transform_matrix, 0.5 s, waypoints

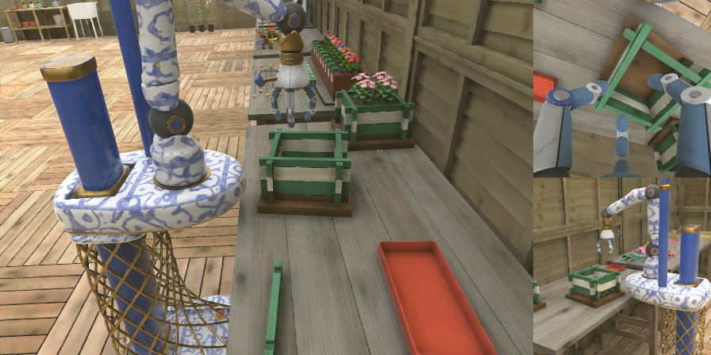R 374 50 294, 0 0 -100, 15 99 0, 63, tips 0 -28 147, 39 23 146, -39 23 146. Base. Camera 321 -915 661, -2 87 -49, 100 0 -5
matrix: -0.988 0.155 -0.002 0.374 0.155 0.988 -0.001 0.050 0.002 -0.001 -1.000 0.294; gripper: 0.063; thumb: 0.000 -0.028 0.147; index: 0.039 0.023 0.146; middle: -0.039 0.023 0.146
base: 0.000 0.000 0.000

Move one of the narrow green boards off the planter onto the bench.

matrix: -0.989 0.146 -0.002 0.375 0.146 0.989 -0.001 0.054 0.002 -0.001 -1.000 0.168; index: 0.040 0.023 0.147; middle: -0.040 0.023 0.147
